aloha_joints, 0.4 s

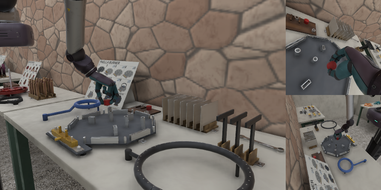R joints 46 78 28 123 11 -55 -41, 417 -75 949, 0 0 -100, 96 -29 0, 22, tips 15 28 124, 24 65 125, 6 65 125, -10 43 56, -22 42 51. Torso joints 961. Base. Camera 157 -1024 1189, 41 89 -22, 91 -42 -2
[0.810, 1.360, 0.491, 2.155, 0.197, -0.953, -0.713, 0.23, 0.015, 0.028, 0.124, 0.024, 0.065, 0.125, 0.006, 0.065, 0.125, -0.010, 0.043, 0.056, -0.022, 0.042, 0.051, 0.961, 0.000, 0.000, 0.000]

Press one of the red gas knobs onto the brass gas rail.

[1.249, 1.328, 0.250, 2.197, -0.514, -0.738, -0.695, 0.08, 0.016, 0.035, 0.123, 0.023, 0.061, 0.125, 0.006, 0.063, 0.124, -0.010, 0.043, 0.056, -0.022, 0.042, 0.051, 0.961, 0.000, 0.000, 0.000]
